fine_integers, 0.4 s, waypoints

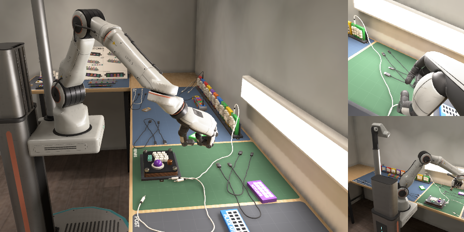R 572 -327 153, 2 29 -96, 100 3 3, 9, tips 24 45 154, 25 88 157, 9 62 105, -14 57 93, -30 56 84. Base. Camera 350 -1356 659, 12 93 -35, 99 -13 1
57248,-32742,15336,-20362,-21106,-3348,886,2400,4476,15442,2514,8786,15692,879,6198,10515,-1408,5700,9341,-3002,5563,8437,0,0,0

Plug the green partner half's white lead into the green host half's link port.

58934,-30567,11270,-24631,-16223,-4320,871,2405,4454,15445,2418,8822,15680,870,6208,10536,-1418,5750,9309,-2981,5497,8430,0,17,-1
